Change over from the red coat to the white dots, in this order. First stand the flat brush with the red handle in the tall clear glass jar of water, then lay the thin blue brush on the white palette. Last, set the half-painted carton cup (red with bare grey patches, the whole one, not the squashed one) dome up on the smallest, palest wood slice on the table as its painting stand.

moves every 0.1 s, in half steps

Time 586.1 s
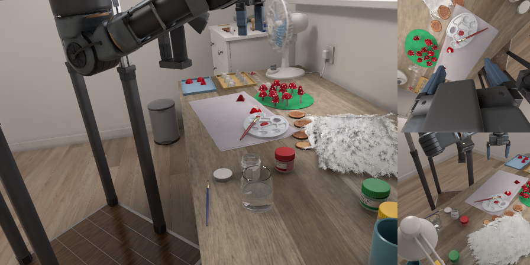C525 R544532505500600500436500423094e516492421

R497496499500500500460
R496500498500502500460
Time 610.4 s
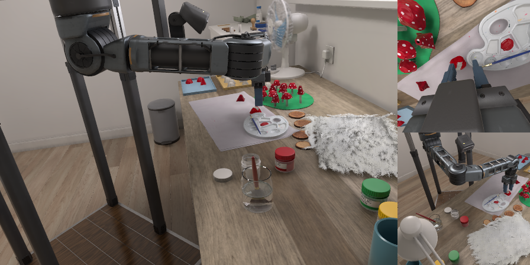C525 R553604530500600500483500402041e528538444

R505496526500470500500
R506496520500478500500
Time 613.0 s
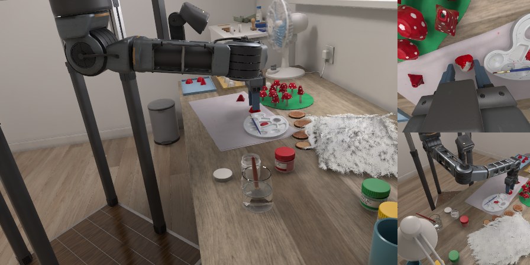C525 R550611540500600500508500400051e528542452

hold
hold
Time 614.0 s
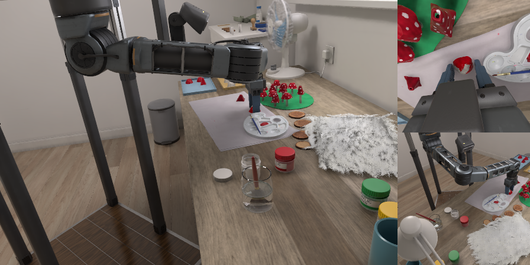C525 R550614539500600500508500400050e528543452

R498504501
hold
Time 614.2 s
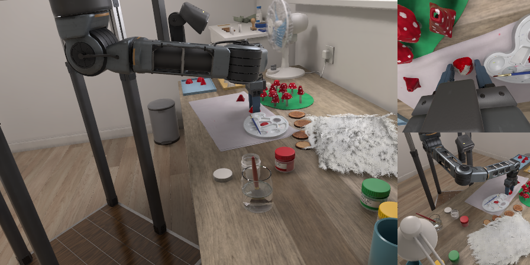C525 R550615539500600500508500400050e528544452

hold
R497494499500500500497
R497496499500500500496
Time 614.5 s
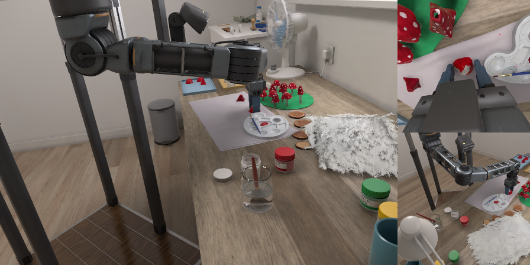C525 R550614539500600500508500400050e528544452

hold
hold
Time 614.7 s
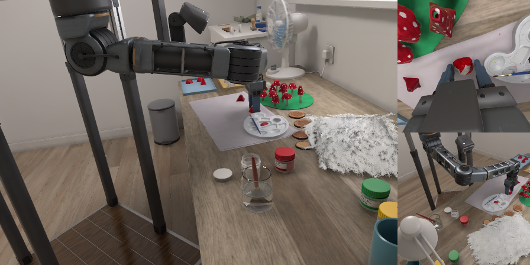C525 R550615539500600500508500400050e528544452

hold
R499496498500500500497
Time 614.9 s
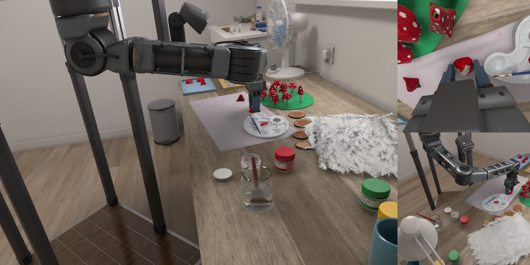C525 R550615539500600500508500400046e528544452

hold
hold
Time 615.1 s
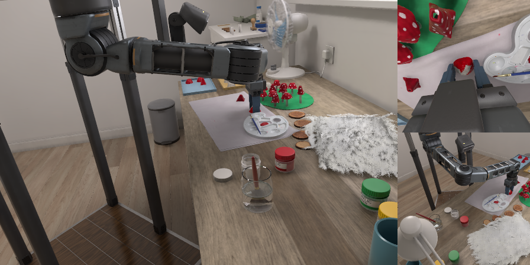C525 R550615539500600500508500400045e528544452

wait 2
R498490501
R498482501
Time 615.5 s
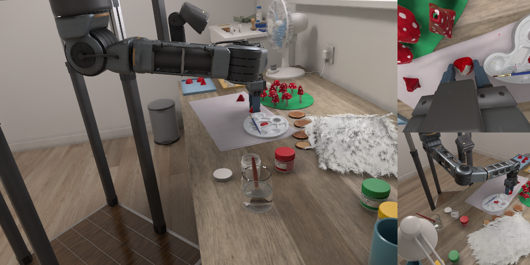C525 R550614539500600500508500400045e528544452

R497472499
R497466499
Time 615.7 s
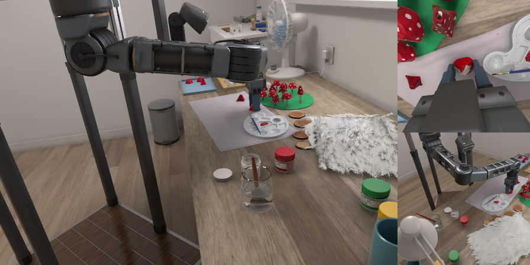C525 R550612539500600500508500400045e528543452

R497468499
R497478499
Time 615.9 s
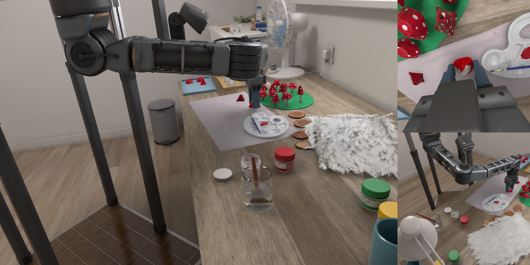C525 R550609539500600500508500400045e528541452

R497488499
hold
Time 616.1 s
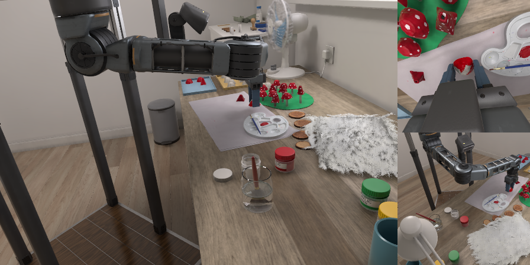C525 R550608539500600500508500400045e528541451

hold
hold
R502492489
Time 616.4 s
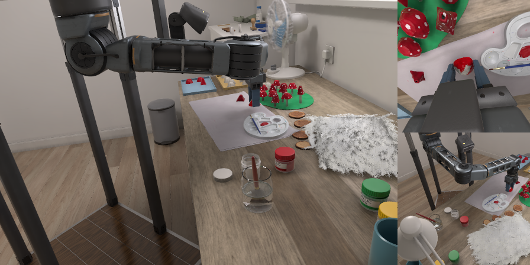C525 R550607539500600500508500400045e528541452

R508486476e500486478
R519482453
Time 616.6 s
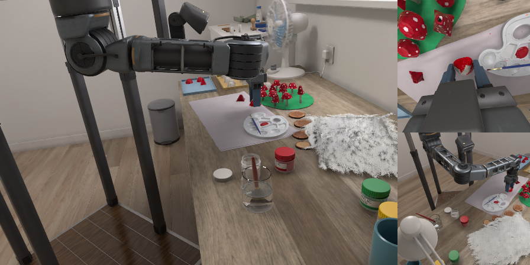C525 R551606537500600500508500400045e528540449

R528482433
R535486412
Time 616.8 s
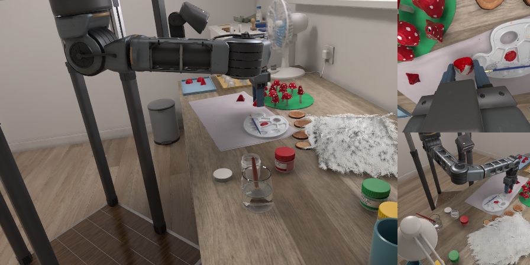C525 R553605532500600500508500400045e528539444

R539490400e485488421
R541494396
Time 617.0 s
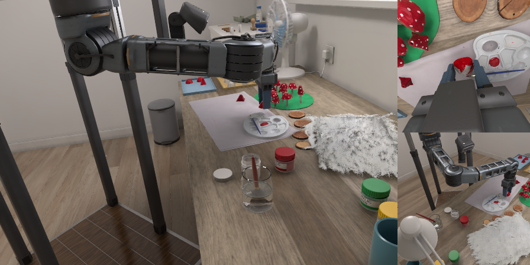C525 R558604520500600500508500400045e526538435

R543494392
R543494392
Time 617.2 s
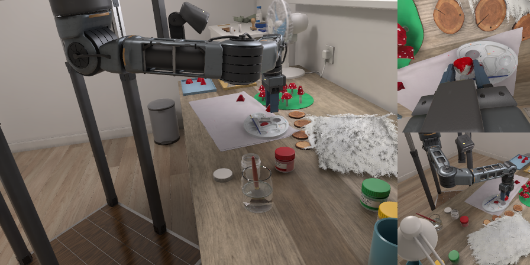C525 R563604508500600500508500400045e524537427

R544494393e475494435
R544496393e476486439
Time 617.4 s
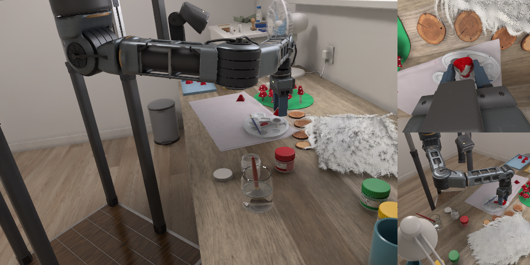C525 R568604497500600500508500400045e521537420

R543496392
R543496395
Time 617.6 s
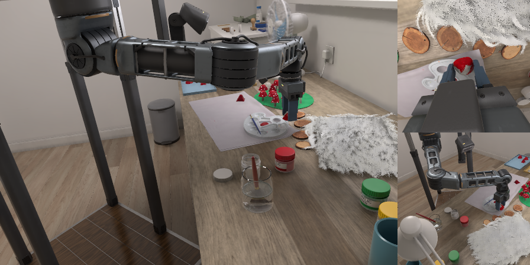C525 R572604488500600500508500400045e519536413

R544494396499500498500
R541494400e480492463
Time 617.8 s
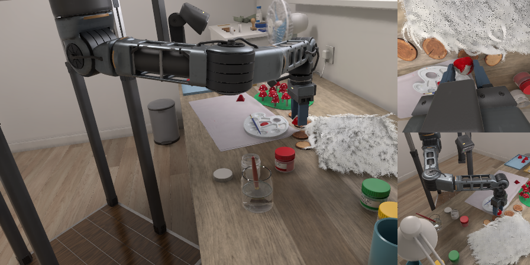C525 R578604474500600500508500400045e516536409

R535496412e483492471
R527496429e484498477
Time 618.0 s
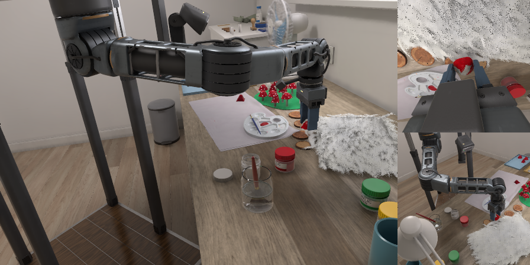C525 R582604464500600500508500400045e514535405

R518496452e491500487
R509496474
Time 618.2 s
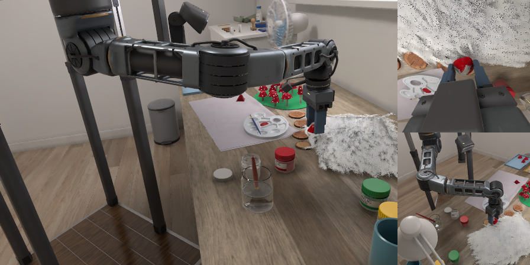C525 R584604459500600500508500400045e513535404

R502496489
R499496496
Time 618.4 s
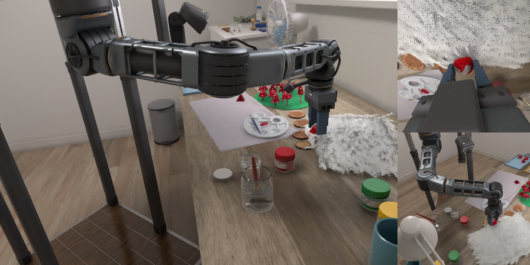C525 R585603458500600500508500400045e513535403

hold
hold
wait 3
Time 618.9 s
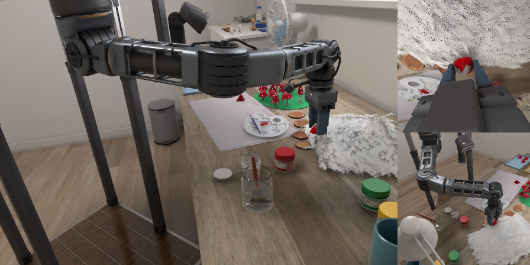C525 R585603457500600499508499400045e513535403

R499496503
hold
